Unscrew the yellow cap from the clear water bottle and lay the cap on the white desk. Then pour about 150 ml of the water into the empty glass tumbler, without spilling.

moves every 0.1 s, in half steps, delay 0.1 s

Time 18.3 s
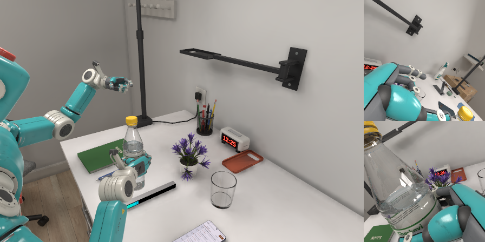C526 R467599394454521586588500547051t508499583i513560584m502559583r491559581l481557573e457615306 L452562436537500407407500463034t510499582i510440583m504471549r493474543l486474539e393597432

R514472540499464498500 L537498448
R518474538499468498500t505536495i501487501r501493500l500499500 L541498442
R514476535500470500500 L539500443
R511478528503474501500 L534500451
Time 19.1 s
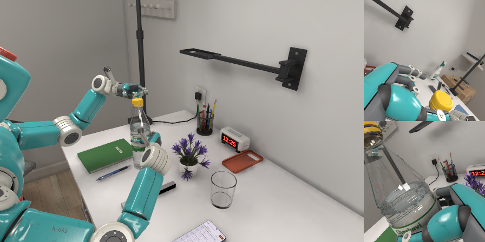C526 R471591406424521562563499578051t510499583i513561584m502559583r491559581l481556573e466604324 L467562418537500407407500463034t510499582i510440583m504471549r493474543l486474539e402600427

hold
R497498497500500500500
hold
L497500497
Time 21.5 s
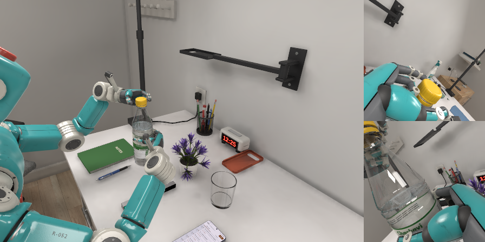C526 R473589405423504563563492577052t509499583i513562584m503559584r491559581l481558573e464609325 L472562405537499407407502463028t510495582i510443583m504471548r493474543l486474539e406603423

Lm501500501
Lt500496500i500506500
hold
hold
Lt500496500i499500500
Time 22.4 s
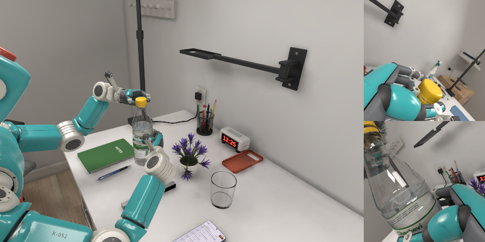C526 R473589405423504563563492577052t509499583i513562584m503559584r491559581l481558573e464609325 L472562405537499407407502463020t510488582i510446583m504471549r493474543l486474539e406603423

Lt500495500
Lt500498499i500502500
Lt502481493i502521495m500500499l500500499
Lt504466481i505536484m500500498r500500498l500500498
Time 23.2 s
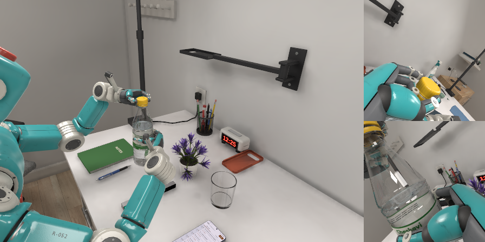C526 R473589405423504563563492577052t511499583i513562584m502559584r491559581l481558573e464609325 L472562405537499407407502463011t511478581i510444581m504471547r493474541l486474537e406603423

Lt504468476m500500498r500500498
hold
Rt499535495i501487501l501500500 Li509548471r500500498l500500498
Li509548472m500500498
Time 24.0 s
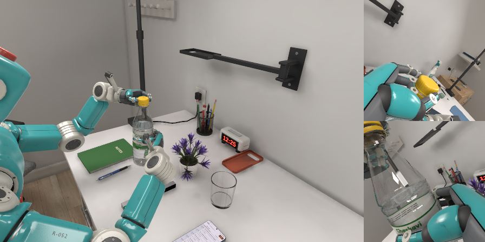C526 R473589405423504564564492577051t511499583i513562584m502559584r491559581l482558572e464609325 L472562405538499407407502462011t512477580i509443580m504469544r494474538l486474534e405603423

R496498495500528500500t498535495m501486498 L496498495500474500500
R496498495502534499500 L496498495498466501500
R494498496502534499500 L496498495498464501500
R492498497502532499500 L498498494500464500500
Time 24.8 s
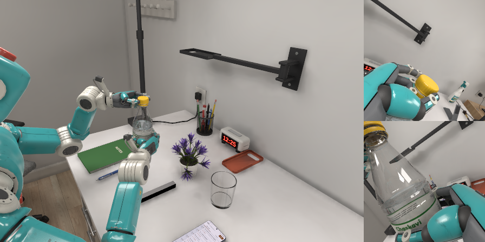C526 R472589405457503590590491543051t512500583i513563584m502560584r491559581l482558572e459616320 L472562404575498434434502425011t511477580i510443581m504469542r494473538l486473534e405608420

R497498497502538499500e459544536 L499500498498464501500
R497498497502538499500 L499500498500464500500e516496487
R495498498502536499500 L497498497500464500500e512488497
R493498499502536499500 L497498497500464500500e513482499
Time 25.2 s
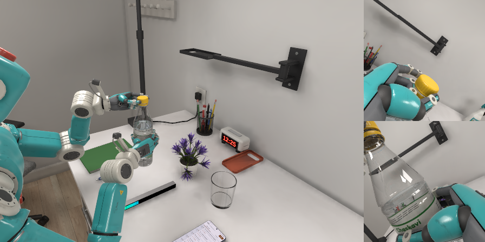C526 R473589405480502598598491520051t510500583i513562584m502560584r491559581l482558572e452623326 L472562404588497453453501412011t511477580i511444580m504470542r494473538l486473534e408608417

R494498496502532499500t496535495i501486501e466518533 L497498499500468500500i506547471r500499499e513482501
R496498495500526500500e483508522 L497498499500474500500e510480503
R497498497500516500500 L499498498500484500500
R497498499
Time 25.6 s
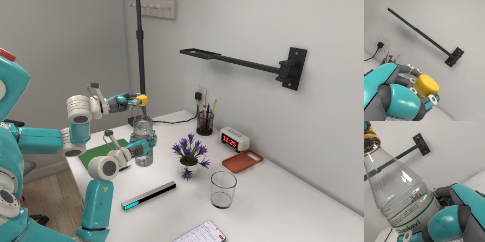C526 R473589405503501600600491498051t509499583i514562584m502560584r491559581l482558572e445627333 L472562405597497474474500403011t511477580i511443581m504470542r494472537l486473534e410605418

hold
L497498499
Rt498535495l499498500 Lt502472482i504543479r500499500
Lt500488495i501524495r500499500
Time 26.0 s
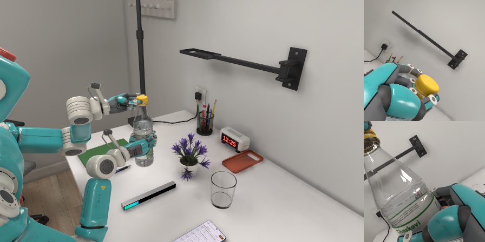C526 R473589405505501600599491495051t509499583i514562584m502560584r491559581l482558572e444627333 L472562405597497477477500403011t511477580i511444581m504470542r494472537l486473534e411604417

Lt500501500i500499500r500501500
Rl499501500 Lt500502500i500496500r500501500
Lt501502500i501492500m500499501
Lt500515501i500489501m500501502r500501502l500501502
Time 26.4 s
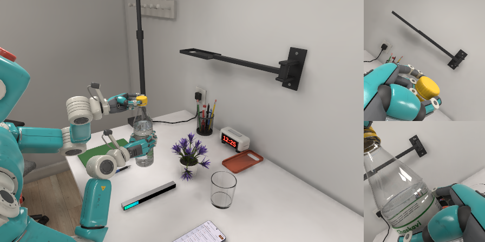C526 R473589405505501600599491495051t509500583i514562584m502560584r491559581l481559572e444627333 L472562405597497477477500403016t511482581i511442581m504470542r494473537l486473534e411604417

Lt499519500i499495501m500502504r500501504
Lt499514500i499503501m500502506l500502503
Rt501534496i500487501l501500500 Lt499505500i499507501m500500507l500501503
Lm500499506r500500503l500500503
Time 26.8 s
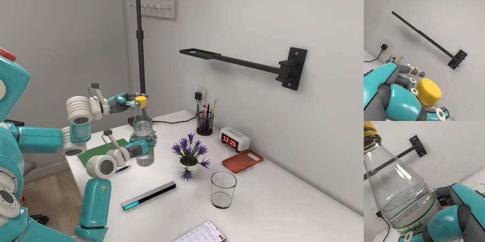C526 R473589405505501600599491495051t508500583i514562584m502560584r491560581l481559572e444627333 L472562405597497477477500403034t510498582i510438582m504472546r494474541l486474536e411604417

L495500498m500498506
R497498497498498496500 L479500502503500503500
R496500495497496493500 L457500507507502508500
R496504491494490490500 L445500509513504516500m500499502
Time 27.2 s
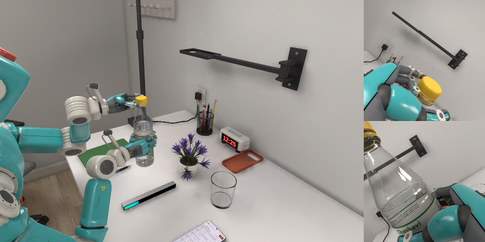C526 R473589405505501600599491495051t508499583i514562584m502560584r491560581l482559572e444627333 L471562405597498477477501403032t509498582i510441583m504471551r494474543l486474539e410604418

R495506487489486489500t503535496r501492500l500498501 L445498508520506522500m500501498e470480538
R497506486488484487500 L458496502524508527500m500501497
R497508486488482486500 L472498501524508527500
R497508486488482486500t504535496 L480498498522508528500
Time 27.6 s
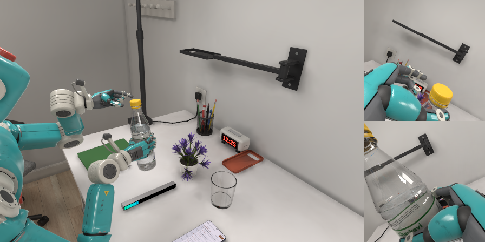C526 R472591403496508600598483505051t507499582i514561584m503560584r492560581l482559572e448626327 L460562407595516474472510405032t509497582i510441583m504471551r494474543l486474539e405600425

R497506486488482487500 L483498496520508528500m500500499
R495504489488484487500 L485496495520508528500
R495504489488484486500t505535496l499499500e531466466 L485498495520508528500
R495504489488482486500 L485498495518510529500e491462515
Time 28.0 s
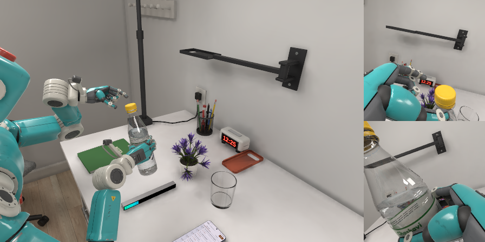C526 R471593400483519597594473522051t508499583i514561584m503559584r492559581l482558572e456620316 L456563406586542473462519409032t509497582i510441583m504471549r494474543l486474539e404592428

R498502490488482487500 L487498495517510530500e487454516
R496502491488482487500 L487498495517508530500e488456513
R495502493488484486500 L487500495517508532500e490456508
R495502493488484486500 L489500494517510532500e492460506
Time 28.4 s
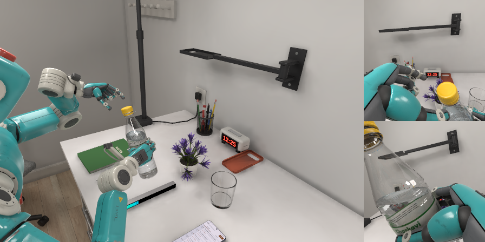C526 R470594398474528592588468535051t511499583i514561584m503559584r492558581l481557573e460614312 L454563406575561474453520414032t509497582i510441583m504471549r494474543l486474539e402584430

R495502493486482486500 L490500496515510531500e491460504
R495502493486482486500t500536496m500487498r501494500l500502500e515472494 L490502496513510531500e490460502
R495500493488484487500e516464491 L490502496516514528500e487464501
R496498495494490492500e514466492 L494500496530540509500e465484514
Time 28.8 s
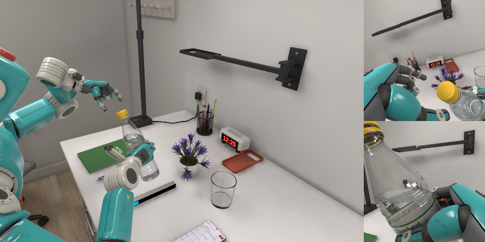C526 R470596397465541584578463551051t511499583i514561584m502559584r492559581l481557573e464605307 L452565405553582478441517421032t509497582i510441583m504471549r494474543l486474539e400573431

L497500497543572489500
L496500500550590480500
L496498500553594476500
L497498499554594474500
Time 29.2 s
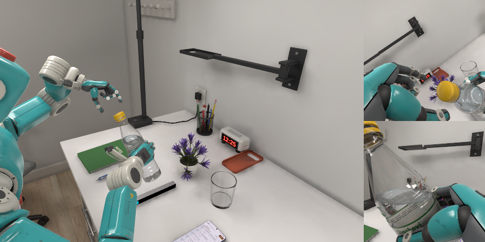C526 R470596396464544582576462553051t510499583i514561584m502559584r492559581l481558572e465603307 L451565404547585478413540470032t510497582i510441583m504471549r494474543l486474539e390579436

L497498499554594474500
L497498499553594476500
L497500499553594476500
L499500498554594474500
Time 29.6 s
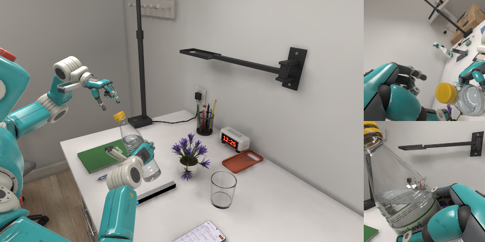C526 R470596397464544582576462553051t510499583i514561584m502559584r492559581l481558572e465603307 L451565405547585478428552547032t510497582i510441583m504471549r494474543l486474539e392583436

L498500496554594474500
Rt500535496i500488501m501487498r500494500 L497498497555594475500
L497498497553590476500
L497500497534560484500
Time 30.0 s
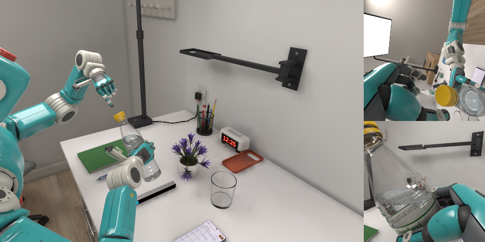C526 R470596397464543582576462553051t510499583i514561584m502559584r492559581l481558572e465603307 L451565405548585478479535591032t509497582i510441583m504471549r494474543l486474539e400580432

L497500497512524493500
hold
hold
hold
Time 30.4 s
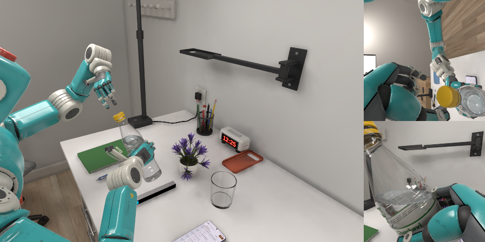C526 R470596396464543582576462553052t509499583i514562584m502559584r491559581l481558572e465603306 L451565404548585478507521597032t510497582i510441583m504471549r494474543l486474539e405577429

hold
hold
L496500502
hold
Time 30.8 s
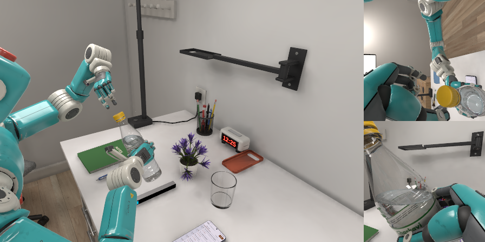C526 R470596396464543582576462553052t509499583i514562584m502559584r491559581l481558572e465603307 L451565404548585478507521597032t509497582i510441583m504471549r494474543l486474539e405577429

hold
hold
hold
Lt500501500i501499500m500500502
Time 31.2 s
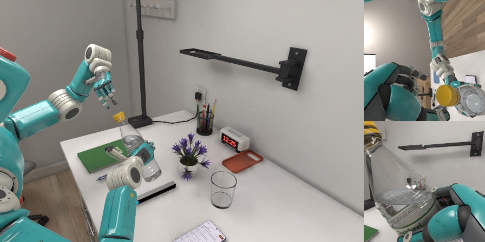C526 R470596397464543582576462553052t509499583i514562584m502559584r491559581l481558572e465603307 L451565405548585478507521597032t509497582i510441583m504471549r494474543l486474539e405577429

Lt500504500i502495500m499498513
Lt500508500i504492500m499487527
Lt500509499i504491499m500465530
Li504494499m501463520
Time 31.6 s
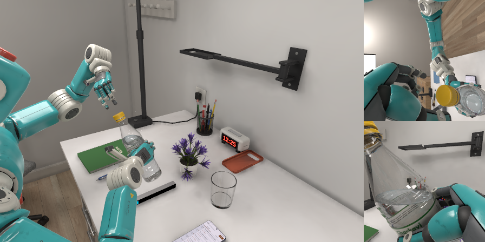C526 R470596397464543582576462553052t509499583i514562584m502559584r491559581l481558572e465603307 L451565405548585478507521597043t509503582i513435583m503466569r494474543l486474539e405577429

Lm501471507
Lm501486501
hold
Lm500498500
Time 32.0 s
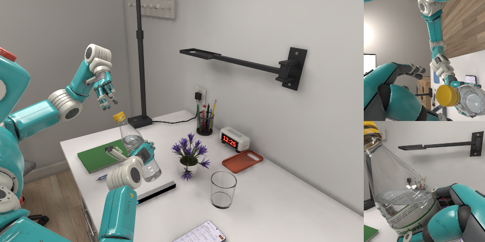C526 R470596397464543582576462553052t509499583i514562584m502559584r491559581l481558572e465603307 L451565405548585478507521597064t509507581i516431582m504430583r494474543l486474539e405577429

L499500498t500495501i500504501m500505500
Rt502535496i499487501r501494500 L502506495503500501500t500493501i500508501m500511500
L507514491503500503500m500505500
L514522488502500506500t500495500i500505500m500505500
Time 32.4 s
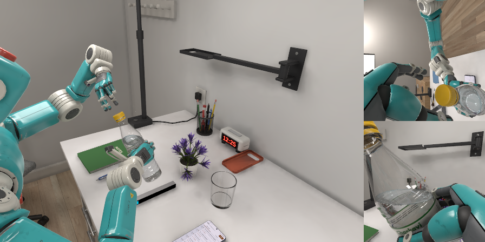C526 R470596397464543582576462553052t509499583i513562584m502559584r491559581l481558572e465603307 L452566404547586479506520598054t510501582i516437583m504438583r494474543l486474539e405577428

L516528487502500504500t500496500i500503500m500503500
L513526490t501489500i500505500m500507499
L507518495t500499500i500501500m500502500
L501508497
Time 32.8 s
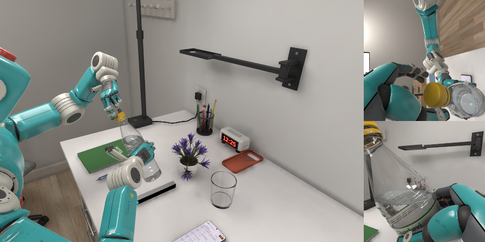C526 R470596396464543582576462553052t509499583i513562584m502559584r491559581l481558572e465603307 L456572402545587480506520598042t510494582i516442583m504443582r494474543l486474539e407580427

Li500499500
L497500497m500499500
hold
Lt500496500i500504500m500505500
hold
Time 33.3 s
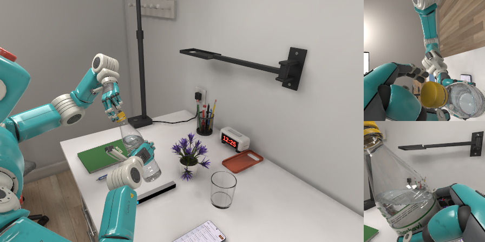C526 R470596396464543582576462553052t509499583i513562584m502559584r491559581l481558572e465603307 L456572402546587480506520598046t510497582i516441583m504442583r494474543l486474539e407580427

Li500504500m500505500
Lt500496500i500504500m500505500
Lt500496500i500504500m500505500
Li500505500m500505500
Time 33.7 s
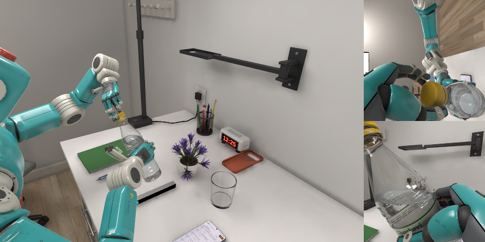C526 R470596396464543582576462553052t509499583i513562584m502559584r491559581l481558572e465603307 L456572402546587480506520598035t510492582i516447583m504449583r494474543l486474539e407580427

Lt500496500i500505500m500505500
Lt500496500i500505500m500505500
Lt500496500i500506500m500505500
Lt500501500i500506500m500500499
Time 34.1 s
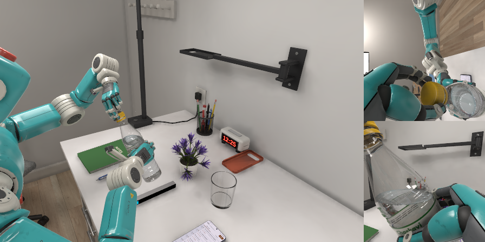C526 R470596396464543582576462553052t509499583i513562584m502559584r491559581l481558572e465603307 L456572402546587480506520598028t510490582i516452583m504452583r494474543l486474539e407580427

Li500506500
Lt500492499i500503499m500504499
Lt501483497i499504498m499507498r500500499l501500499
Lt501487498i499502499m500506499r500500498l501500498
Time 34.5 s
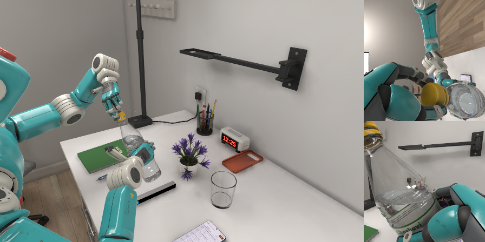C526 R470596396464543582576462553052t509499583i513562584m502559584r491559581l481558572e465603307 L456572402546587480506520598027t510490582i516454583m504453583r494474543l486474539e407580427

Ri501487501r501495500 Lt501488498i499504499
Lt501487498i499506499m500507498r500500498
Lt501486497i499507498r500500498l500500498
Lm499508497
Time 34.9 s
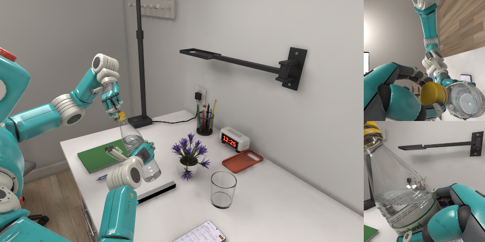C526 R470596396464543582576462553052t509499583i513562584m502559584r491559581l481558572e465603307 L456572402546587480506520598026t510489582i516454583m504453583r494474541l486474537e407580427

Lt500486497r500500498
L497500499498498501500l500500498
R496498500501502497500 L497500499489480505500
R496498500503506497500 L496498500479456511500
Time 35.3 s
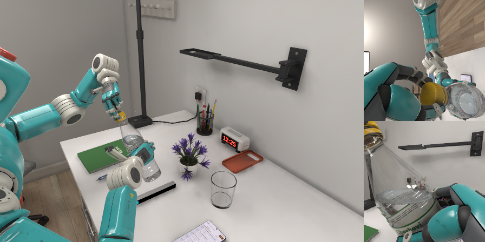C526 R470596396464543583576462553052t510499583i513562584m502559584r491559581l481558572e465603307 L456572402545587480504521598026t510489582i516455583m504453582r494474539l486474535e407580427

R495498498504508498500 L496498500466432516500
R495498498504508498500 L496498500456416518500t503486497i499505499r500499499l500499500e451524529
R495498498505508496500 L496498500452410520500
R497498497505508496500 L496500500451408522500
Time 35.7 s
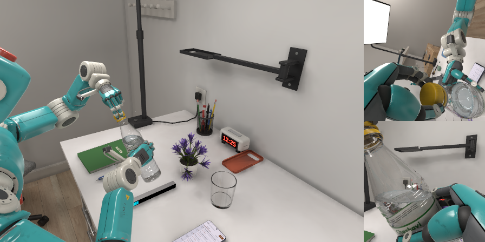C526 R469596397470542586578459547052t510499583i513562584m502559584r492559581l481558572e463607307 L456572402546587480445545571026t509489582i515454583m504453582r494473538l486473534e396586434

R497498497506508498500 L497500499451408522500
R497496499504508498500 L498498496450408520500
R497496499504508498500 L498498496450406520500
R497498497506508498500 L497498499451406522500
